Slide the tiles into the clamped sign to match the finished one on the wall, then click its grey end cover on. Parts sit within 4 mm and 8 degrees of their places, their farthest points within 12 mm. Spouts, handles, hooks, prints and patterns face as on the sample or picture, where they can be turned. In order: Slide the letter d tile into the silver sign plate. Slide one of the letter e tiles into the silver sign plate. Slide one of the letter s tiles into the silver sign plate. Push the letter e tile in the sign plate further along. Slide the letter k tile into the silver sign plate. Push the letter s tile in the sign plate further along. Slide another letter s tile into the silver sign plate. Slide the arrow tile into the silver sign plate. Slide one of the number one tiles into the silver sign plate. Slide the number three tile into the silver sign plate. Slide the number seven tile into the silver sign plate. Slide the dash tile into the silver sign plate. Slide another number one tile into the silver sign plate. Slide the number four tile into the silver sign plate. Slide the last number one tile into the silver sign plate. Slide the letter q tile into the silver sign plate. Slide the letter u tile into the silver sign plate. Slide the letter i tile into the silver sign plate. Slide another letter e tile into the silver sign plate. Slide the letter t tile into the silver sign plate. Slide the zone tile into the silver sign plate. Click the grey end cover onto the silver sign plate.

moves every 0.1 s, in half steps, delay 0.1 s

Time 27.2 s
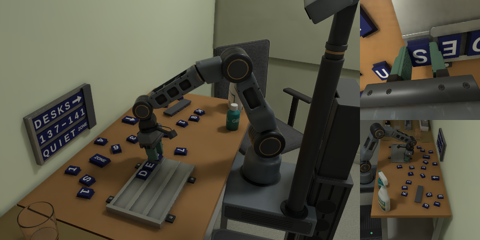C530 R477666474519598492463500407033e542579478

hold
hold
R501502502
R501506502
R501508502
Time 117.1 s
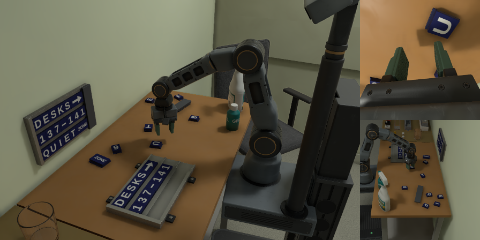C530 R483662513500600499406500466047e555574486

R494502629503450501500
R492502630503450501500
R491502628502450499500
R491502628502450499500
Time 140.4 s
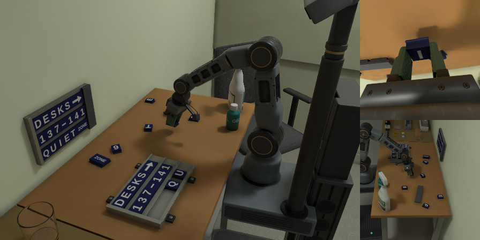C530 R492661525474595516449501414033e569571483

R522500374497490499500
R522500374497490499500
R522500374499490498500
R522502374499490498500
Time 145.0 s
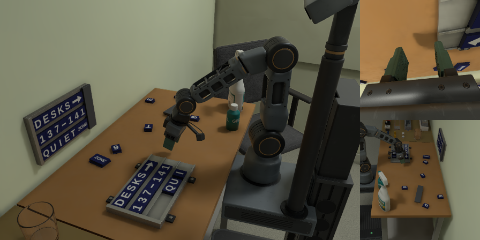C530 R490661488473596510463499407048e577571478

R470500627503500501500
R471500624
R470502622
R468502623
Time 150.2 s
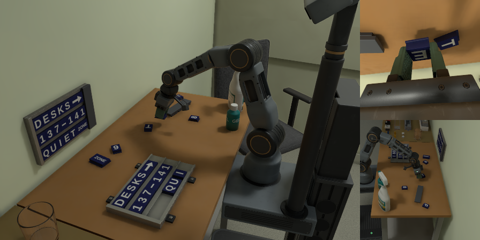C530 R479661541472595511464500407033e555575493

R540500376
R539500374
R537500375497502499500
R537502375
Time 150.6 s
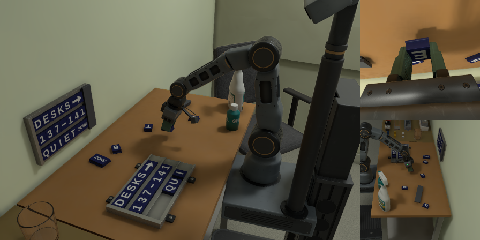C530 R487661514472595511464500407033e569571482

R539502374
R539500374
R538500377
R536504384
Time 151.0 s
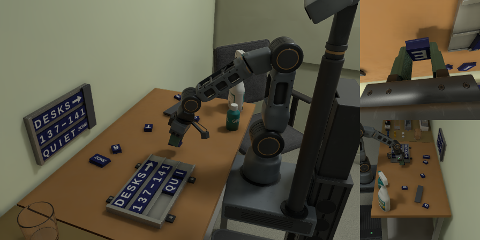C530 R496661487472595511463500407033e582571478

R531508400
R523514425
R513518453
R505516477
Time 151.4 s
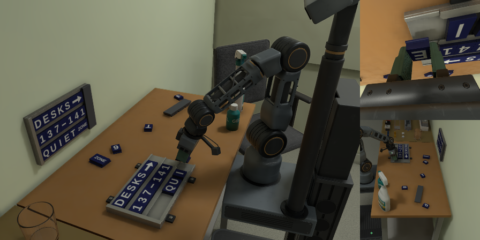C530 R503663466472595511463500407033e585571481

R502510493
R499506498
hold
hold
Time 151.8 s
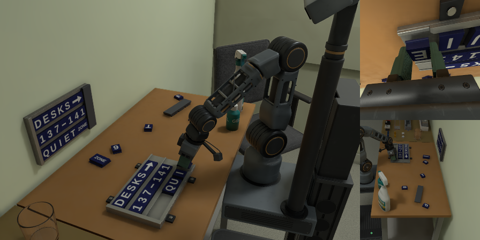C530 R503666463472595511463500407033e583571480

hold
R503504501500502500500
R503510501
R502510499
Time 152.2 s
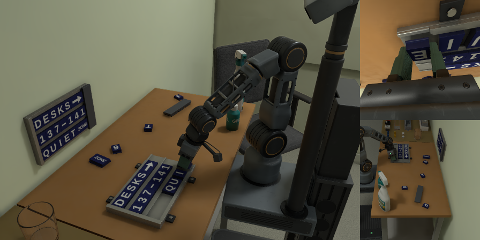C530 R503666463472595511462500407033e583571480

R500510500
R500508500
R500506500
R499504496
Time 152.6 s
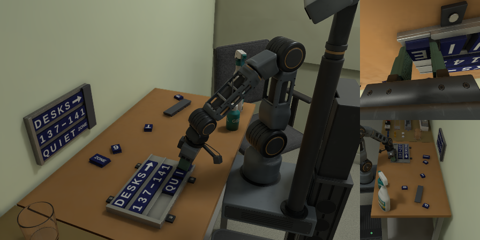C530 R503668463472595511462500407033e581571480

R496502489
R491500474
R487500462499500498500
R485500457
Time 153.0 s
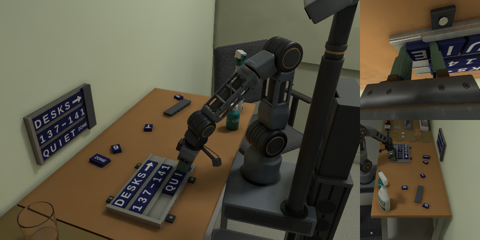C530 R502669459472595511462500407033e579571479

R485500457500500500510
R489500468500500500505
R496500482
R500500494
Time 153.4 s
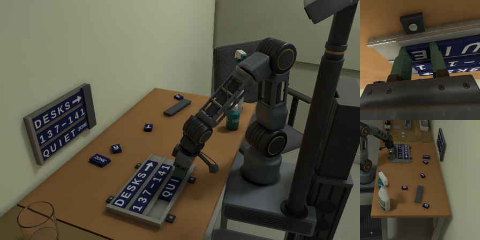C530 R499669452473595512462501407035e573571476

R499500498
hold
hold
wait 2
R500490500
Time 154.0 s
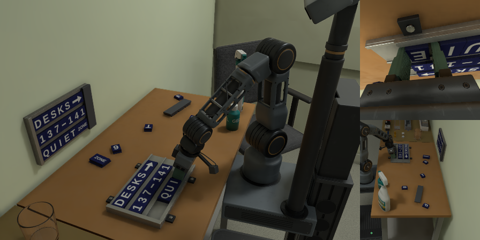C530 R499669451473596511462500407038e573571476

R500478500
R498472505498498501500
R494472513497492499510
R487476530499480496500
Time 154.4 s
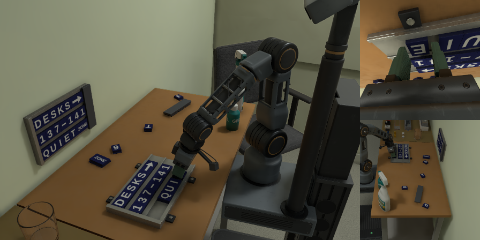C530 R499665452472596511463500407038e575571477

R479482550501466496500
R469492570500454494500
R463498583499446492500
R460502588501442491500
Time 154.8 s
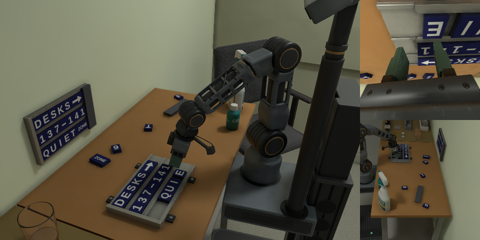C530 R494661462475597503486500401048e577571478

R463502589503440490500
R464502591504440492500
R464504591504440492500
R463504589506440492500
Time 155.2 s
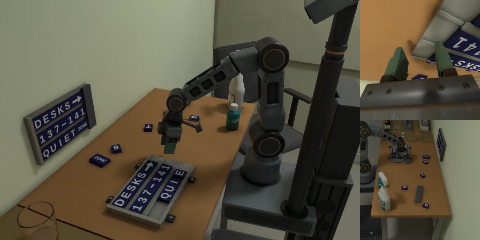C530 R486661481482598494529499404048e569571479

R461504590508440491500
R462504591508440493500
R464504591509440495500
R464502591509440495500
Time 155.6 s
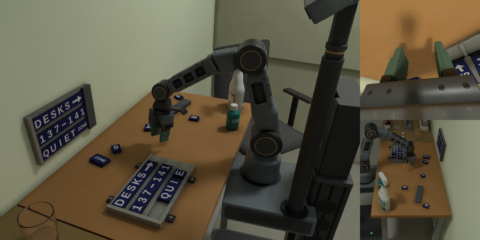C530 R478662500491599491568499427048e555574485

R464502591511440494500
R464504591511440496500
R462504587510442499500
R467508575508450499500
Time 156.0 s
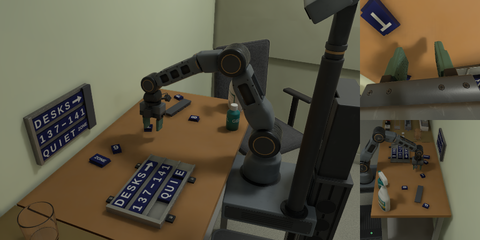C530 R470662520499600495593500464048e543580493

R475512562508460499500
R484514539506474500500
R491512518504488501500
R496510506502496499500
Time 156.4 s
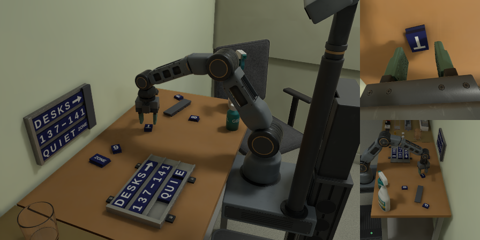C530 R465664534500600499600500493048e535586499

R498506501500498500500
hold
R502500499
hold
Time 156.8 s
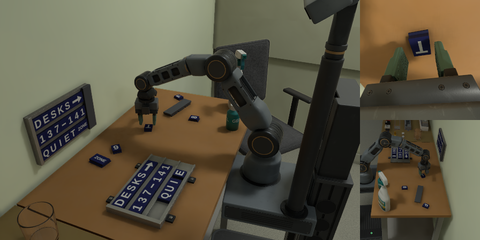C530 R464666534500600500600500496048e535587500

hold
R500504500
R501512502
R501524502
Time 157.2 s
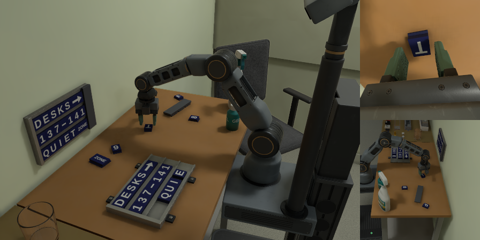C530 R464666534500600500600500495048e535587500

R501530502500500500476
R500524500
R500514500
hold
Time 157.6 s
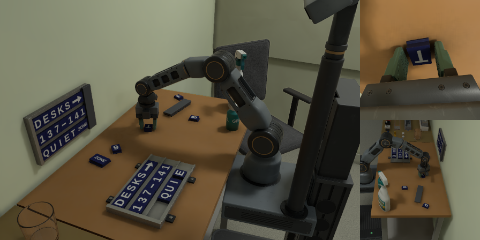C530 R464672535500600500600500496044e533588500

hold
hold
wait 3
R500488500
R502476499
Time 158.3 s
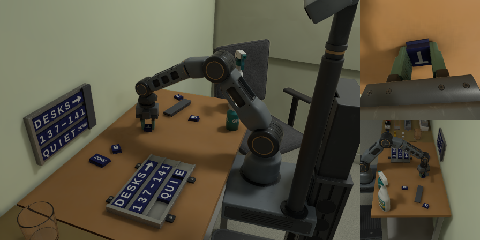C530 R464672535500600500600500496033e533588500

R504470494500504500500
R508470487500510500500
R518472466500526500500
R531478443500544500500
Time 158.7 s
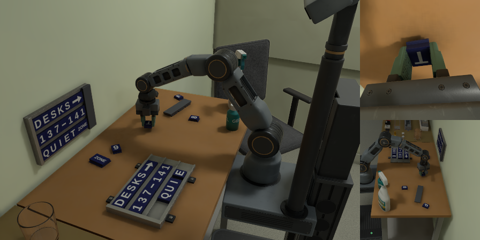C530 R465666533500600500600500492033e536586499

R544486419500560500500
R550494407497570499500
R555498401497576499500
R557500400497578499500
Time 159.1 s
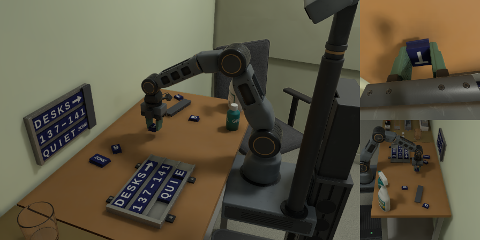C530 R474663517500600501588501452033e546578490

R556500398497576499500
R556500398497576499500
R556500398499578498500
R555500396499578498500
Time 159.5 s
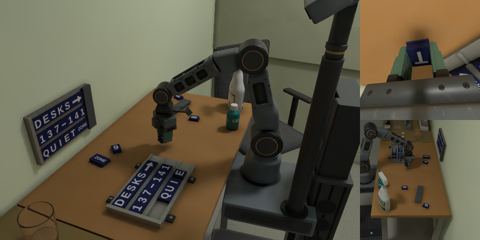C530 R486663495500600500547500411033e559573482

R555500396497578499500
R555500401498574501500
R548504414498566501500
R537510430497554499500
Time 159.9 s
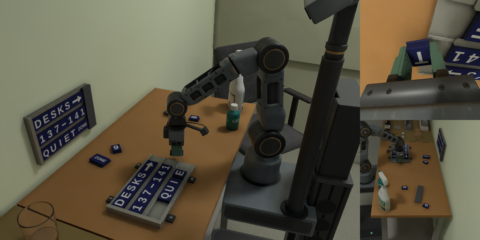C530 R498663474500600501490501400033e571571478

R523516456497534499500
R511516477497516499500
R504512492
R499508498500502500500
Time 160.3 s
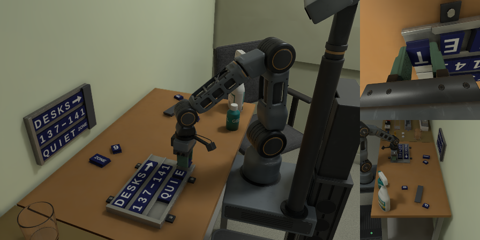C530 R504666463500600500463500407033e573571478

hold
hold
hold
R500504500
R500508500
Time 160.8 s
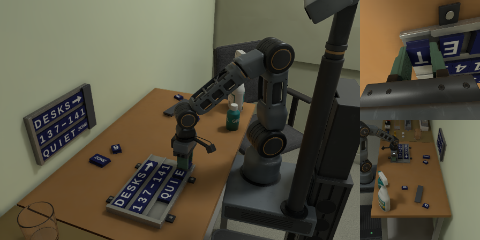C530 R504667463500600500463500407033e572571477

R500510500
R500508500
R500506500
R499506498
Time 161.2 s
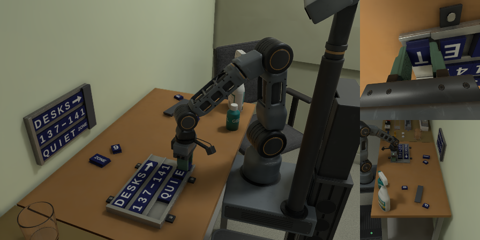C530 R504669463500600500463500407033e571571477

R498504494
R496500489
R492500475
R485500463
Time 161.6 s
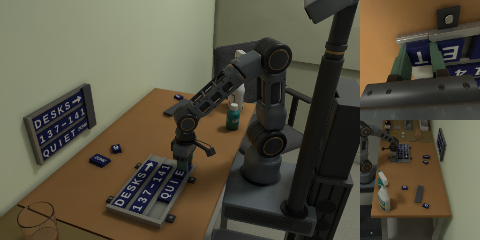C530 R503670462500600500463500407033e570571477

R483500457
R484500459500500500510
R490500472500500500505
R494500483
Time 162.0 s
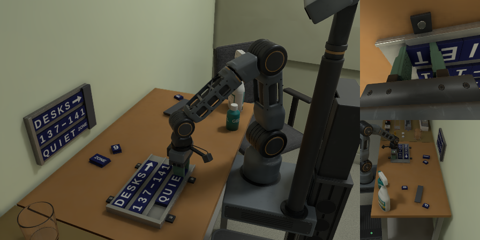C530 R500670453500600501463501407033e565572474

hold
hold
hold
hold
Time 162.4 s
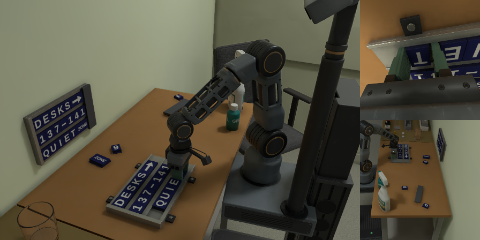C530 R499670451500600501463501407038e564572474

hold
hold
R500490500
R500480500
R494474502
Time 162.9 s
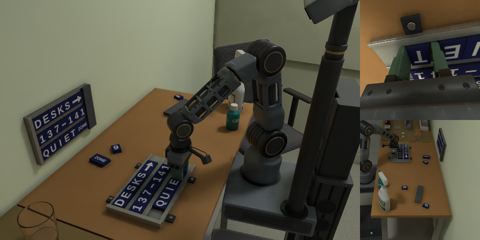C530 R499668451500600500463500407038e565572474

R483472506498500501516
R456476513498502501500
R429482522500506500500
R401492532502508499500
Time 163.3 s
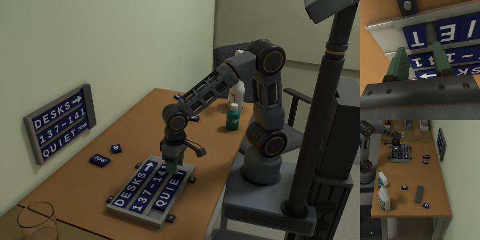C530 R493663453500600499462499408047e564572474

R384498538500508500500
R376502540500508500500
R374502539500508500500
R376502539501508502500
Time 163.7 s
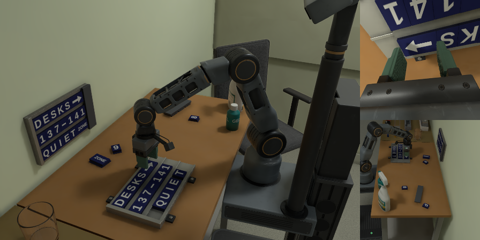C530 R467662461501600500456500410054e546577473

R374502539501510502500
R376502539501510502500
R380504539501508502500
R395506534501506502500
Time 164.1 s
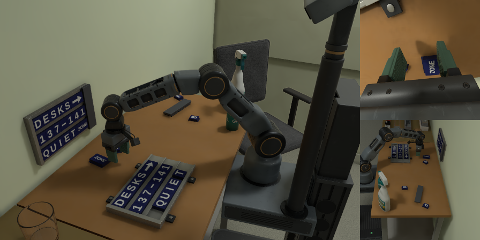C530 R440662470501600500450500414054e524591475

R415510525501506502500
R446514516
R474516509
R490510501
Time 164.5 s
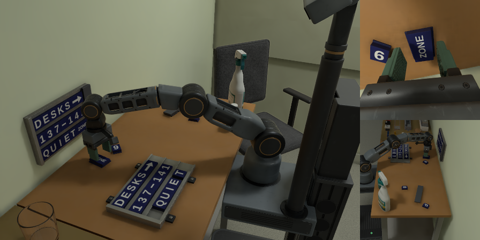C530 R425665475500600500447500415054e509610477

hold
R499502498500502500500
hold
hold
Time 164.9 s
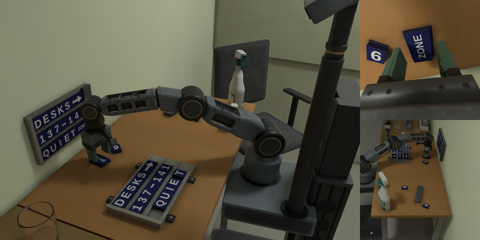C530 R424666475500600500446500416054e508612477

R500504500500498500500
R500510500
R498518501500498500500
R498522501500498500476
